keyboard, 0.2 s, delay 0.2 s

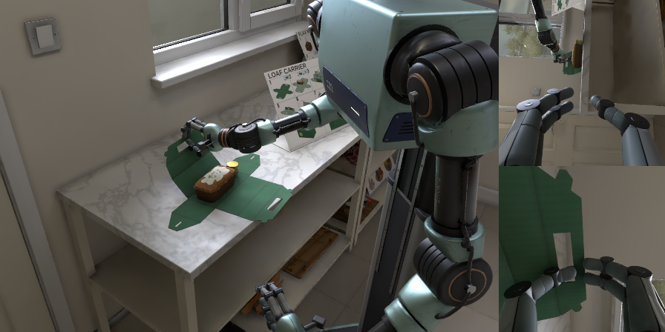R -199 608 1203, -85 23 47, -20 -97 11, 8, tips 0 -16 131, 12 9 132, -12 9 132. L 39 748 674, -44 0 90, 0 100 0, 24, tips 0 21 146, 12 -20 147, -12 -20 147. Base. Camera 748, 0 51 86, 100 -1 0

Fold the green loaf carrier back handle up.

R> z15 thumb 0 -26 20 index 0 29 19 middle 0 30 19
